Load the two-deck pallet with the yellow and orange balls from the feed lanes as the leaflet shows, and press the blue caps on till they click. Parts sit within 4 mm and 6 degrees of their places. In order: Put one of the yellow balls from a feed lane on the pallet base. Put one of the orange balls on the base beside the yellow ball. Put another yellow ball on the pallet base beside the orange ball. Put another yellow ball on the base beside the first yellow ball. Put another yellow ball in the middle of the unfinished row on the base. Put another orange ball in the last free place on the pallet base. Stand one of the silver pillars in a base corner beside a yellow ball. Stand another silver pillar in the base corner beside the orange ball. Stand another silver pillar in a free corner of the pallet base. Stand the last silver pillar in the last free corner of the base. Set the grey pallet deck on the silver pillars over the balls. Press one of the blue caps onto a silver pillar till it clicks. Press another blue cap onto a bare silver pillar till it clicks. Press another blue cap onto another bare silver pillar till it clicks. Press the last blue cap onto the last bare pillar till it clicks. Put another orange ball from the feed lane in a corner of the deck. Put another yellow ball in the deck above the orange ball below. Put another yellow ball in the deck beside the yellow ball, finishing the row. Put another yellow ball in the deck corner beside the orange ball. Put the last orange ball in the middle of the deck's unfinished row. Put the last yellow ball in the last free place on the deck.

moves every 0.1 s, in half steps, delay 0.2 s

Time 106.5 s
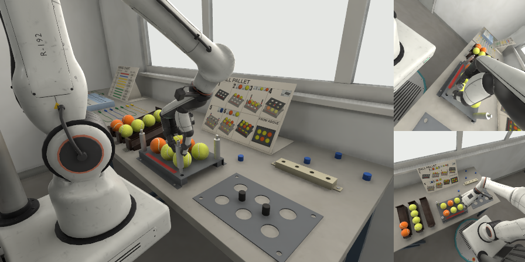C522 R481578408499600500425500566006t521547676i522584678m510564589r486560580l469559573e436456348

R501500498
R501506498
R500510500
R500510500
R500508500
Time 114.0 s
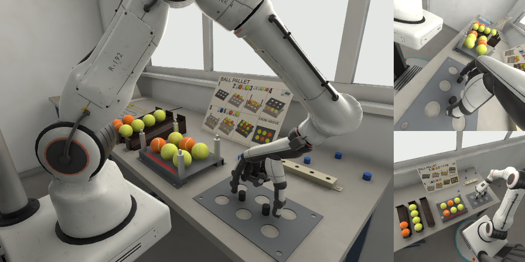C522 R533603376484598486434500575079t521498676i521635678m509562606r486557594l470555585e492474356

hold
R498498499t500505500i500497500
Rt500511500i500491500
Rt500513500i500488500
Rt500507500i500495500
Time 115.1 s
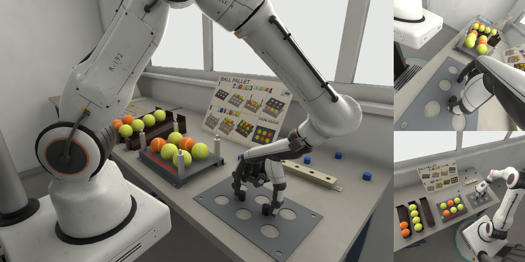C522 R533603376484598486434500575062t521509677i521624678m509562602r486557591l470555582e492474356

R497466501t502529498i502472498m500500496r500500496
R496444502t501527498i502474498m500500496r500501496l500501497
R494428506t501525499i502476499m500500496r500501496l500501497
R485412517t501523499i501478499m501500496r499501496l500501497
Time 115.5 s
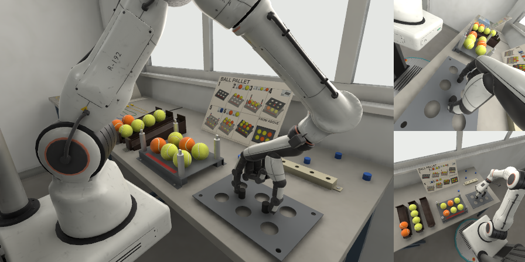C522 R533598376484598486434500575062t521509677i521623678m509561596r486557586l471556577e488471355

R477408526i501479499m501501496r499501496l500501497
R466412540499502502500t501522499m500501497
R457420554m500502498r500502498l500501498
R449434563l500501499
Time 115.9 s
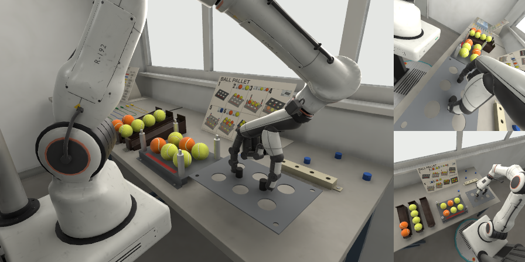C522 R529580381485598486434501575062t521509677i521623678m510562591r486558581l470558573e475464356

R442446570i502480499m500501499r500502499
R436460576t501521499r499502499
R437470579
R436480580
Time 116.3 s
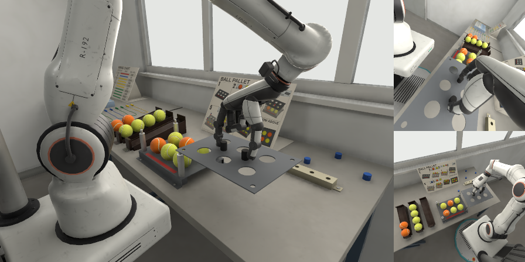C522 R519568393485598485434501575063t521509677i521624678m509564589r486560580l469559572e466460357

R433488581
R433492581t501520499i501481499
R433494581
R434496584i501482500
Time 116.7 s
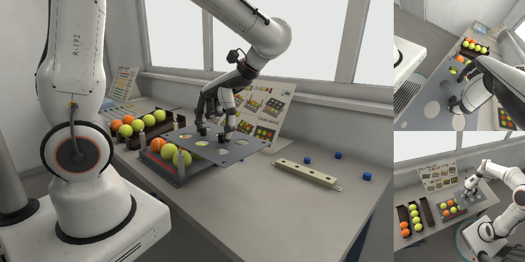C522 R503564412484597484434502575063t521509677i522624678m509564589r485561579l469559572e455458359

R436498580t501519500
R436500576t501518500i501483500
R440502573t501519499i501481499
R448504564t501523499i502477499
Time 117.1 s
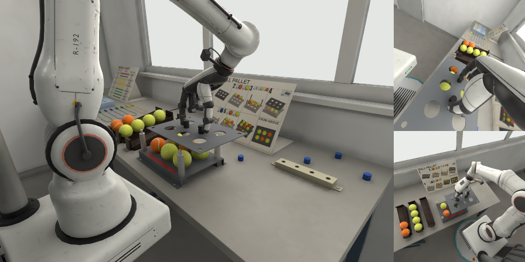C522 R489564429484597484434502575063t521510677i521624678m509564589r485561579l469559572e452458361

R458506552t501525498i502475499
R469512539
R478516528t501524499i501476499
R489518514504502500500t501523499i501477499
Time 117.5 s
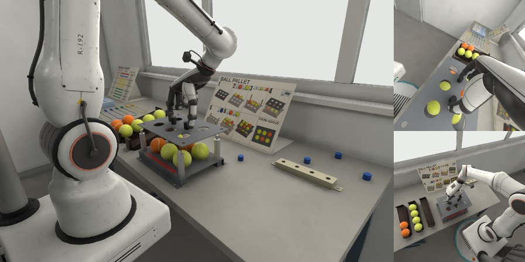C522 R478566443484597484434502575063t521510677i522624678m509564589r485561579l469559572e452458364

R498516503
R501508498t501521499i502478500
hold
hold
